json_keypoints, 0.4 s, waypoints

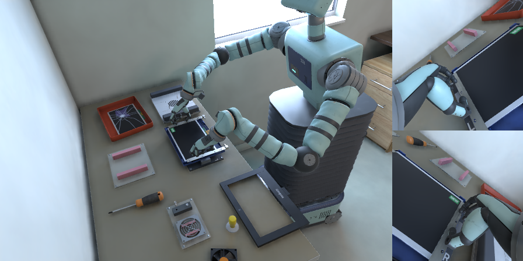R 648 -52 32, -4 22 -97, 99 16 0, 24, tips 12 15 91, 13 66 92, 5 36 62. L 610 182 43, 3 -23 -97, -99 -15 1, 23, tips 14 -15 90, 14 -63 92, 5 -37 62. Base. Camera 747 937 797, -12 -76 -64, -97 23 -8
{"right": {"points": [653.2, -78.8, 149.3, 626.7, -55.7, 32.5, 670.0, -48.6, 32.3], "thumb": [12.2, 14.8, 91.4], "index": [13.0, 66.1, 92.4], "middle": [5.0, 36.5, 62.0]}, "left": {"points": [606.7, 208.8, 160.0, 588.8, 178.5, 43.3, 630.9, 184.8, 43.0], "thumb": [13.5, -14.7, 90.3], "index": [13.9, -63.0, 91.8], "middle": [5.4, -36.7, 62.2]}, "base": [0.0, 0.0, 0.000]}

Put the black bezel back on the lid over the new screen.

{"right": {"points": [652.6, -79.6, 157.4, 626.2, -56.4, 40.6, 669.6, -49.6, 40.4], "thumb": [12.3, 14.3, 91.5], "index": [13.0, 65.0, 92.4], "middle": [5.0, 36.6, 61.5]}, "left": {"points": [607.6, 207.0, 159.4, 590.5, 177.3, 42.5, 632.5, 184.0, 42.4], "thumb": [13.5, -15.2, 90.9], "index": [13.9, -63.2, 91.9], "middle": [4.7, -36.7, 61.9]}, "base": [-0.1, 0.0, 0.000]}
